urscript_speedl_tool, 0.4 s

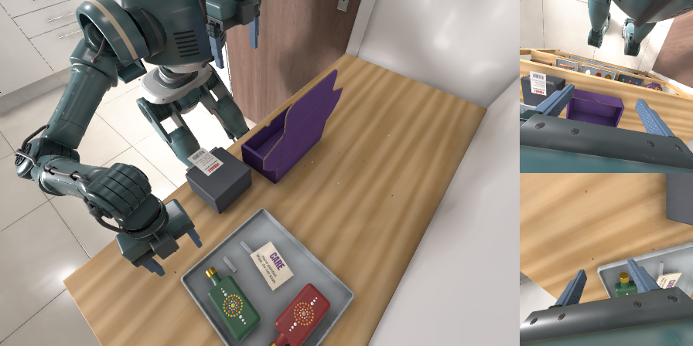R -167 486 132, 13 98 -15, 77 0 64, 75. L -57 315 575, 0 100 0, 66 0 75, 110. Base. Camera 545, -1 83 56, 100 1 0

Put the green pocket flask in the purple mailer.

speedl(in_tool([-0.189, 0.052, 0.045, 0.00, 0.00, 0.00]), a=5) # right
rq_move(103) # right
speedl(in_tool([0.000, 0.000, 0.000, 0.00, 0.00, 0.00]), a=5) # left
rq_move(0) # left
set_base([0.001, 0.000, 0.000])
